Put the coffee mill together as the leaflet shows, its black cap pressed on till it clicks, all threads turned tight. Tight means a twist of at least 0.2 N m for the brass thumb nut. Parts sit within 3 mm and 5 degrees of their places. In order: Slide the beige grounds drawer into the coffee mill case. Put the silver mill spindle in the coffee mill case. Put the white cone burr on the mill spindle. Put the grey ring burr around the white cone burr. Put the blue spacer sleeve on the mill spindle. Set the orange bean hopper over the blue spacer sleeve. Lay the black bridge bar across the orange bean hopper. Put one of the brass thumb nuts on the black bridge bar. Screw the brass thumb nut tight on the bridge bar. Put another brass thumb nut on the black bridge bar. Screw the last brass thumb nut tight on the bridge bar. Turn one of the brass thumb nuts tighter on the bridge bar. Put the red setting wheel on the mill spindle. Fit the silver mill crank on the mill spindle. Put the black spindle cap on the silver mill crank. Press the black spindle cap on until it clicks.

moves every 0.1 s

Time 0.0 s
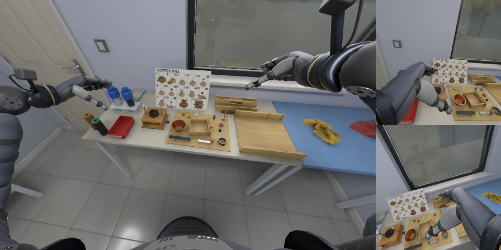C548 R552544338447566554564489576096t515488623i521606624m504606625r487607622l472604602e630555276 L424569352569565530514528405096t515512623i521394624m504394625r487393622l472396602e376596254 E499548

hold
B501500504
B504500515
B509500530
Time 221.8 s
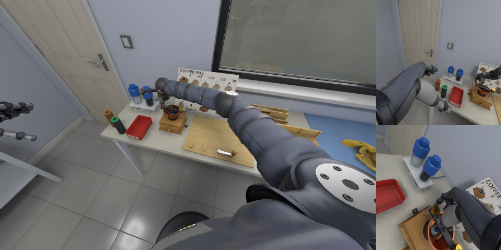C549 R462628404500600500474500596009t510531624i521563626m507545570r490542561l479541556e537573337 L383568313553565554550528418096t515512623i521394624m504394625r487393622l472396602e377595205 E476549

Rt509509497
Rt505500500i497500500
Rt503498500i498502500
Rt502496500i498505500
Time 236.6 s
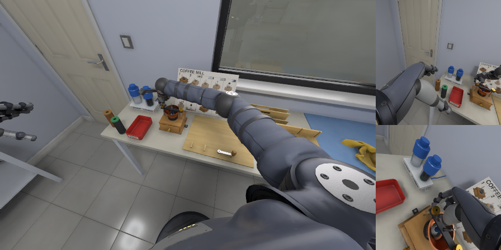C549 R461629404500600500474500596001t502536624i529560625m507545570r490542561l479541556e537573337 L383568313553565554550528418096t515512623i521394624m504394625r487393622l472396602e377595205 E476549

Rt508505500i495492498
Rt509504500i495493498
Rt509504499i494493497
Rt510505498i494493497
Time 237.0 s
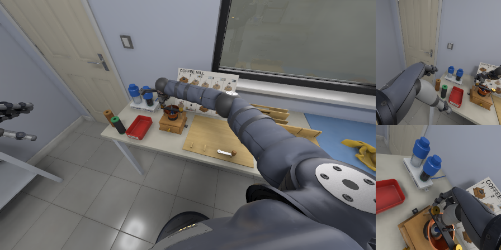C549 R461628404500600500474500596005t506533624i526562626m507545570r490542561l479541556e537573337 L383568313553565554550528418096t515512623i521394624m504394625r487393622l472396602e377595205 E476549

Rt510506498i493492497
Rt510507497i493492497
Rt510508497i494491497
Ri496490497
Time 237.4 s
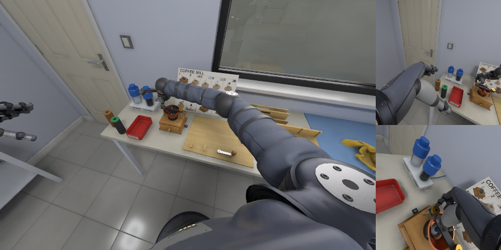C549 R462629404500600500474500596009t514530624i517564626m507545570r490542561l479541556e537573337 L383568313553565554550528418096t515512623i521394624m504394625r487393622l472396602e377595205 E476549

Rt506510497
Rt502498500i498502500
Rt502495500i499505500
Rt500495500
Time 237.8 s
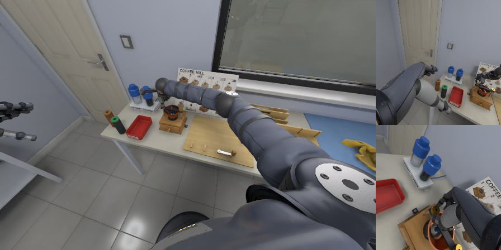C549 R462629404500600500474500596014t518527624i515567626m507545570r490542561l479541556e537573337 L383568313553565554550528418096t515512623i521394624m504394625r487393622l472396602e377595205 E476549

Rt494497500i505502500
Rt487502500i512498500
Rt483506500i515494500
Rt488508500i512492500
